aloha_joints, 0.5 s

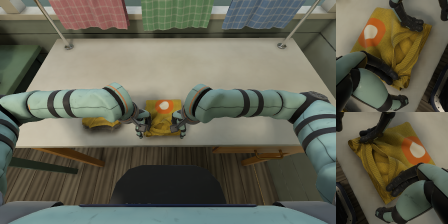R joints 60 40 -64 133 91 -111 113, 299 -39 882, -42 -2 -91, 84 37 -40, 31, tips 12 18 105, 18 61 105, 3 61 105. L joints 57 50 -62 137 91 -106 106, 299 86 884, -43 3 -90, -83 37 41, 30, tips 12 -18 105, 18 -61 105, 3 -61 105. Torso joints 243. Base. Head 0 54. Camera 129 0 1350, 47 0 -88, 0 -100 0
[0.999, 0.878, -1.084, 2.399, 1.597, -1.843, 1.856, 0.37, 0.012, -0.018, 0.105, 0.018, -0.061, 0.105, 0.003, -0.061, 0.105, 1.039, 0.699, -1.116, 2.318, 1.591, -1.938, 1.972, 0.38, 0.012, 0.018, 0.105, 0.018, 0.061, 0.105, 0.003, 0.061, 0.105, 0.243, 0.000, 0.000, 0.000, 0.000, 0.950]

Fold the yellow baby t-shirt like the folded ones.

[1.042, 0.954, -0.968, 2.407, 1.743, -1.836, 1.739, 0.43, 0.013, -0.016, 0.105, 0.018, -0.063, 0.105, 0.003, -0.063, 0.105, 1.094, 0.784, -1.019, 2.343, 1.718, -1.919, 1.868, 0.43, 0.012, 0.016, 0.105, 0.018, 0.063, 0.105, 0.003, 0.063, 0.105, 0.244, 0.000, 0.000, 0.000, 0.002, 0.948]
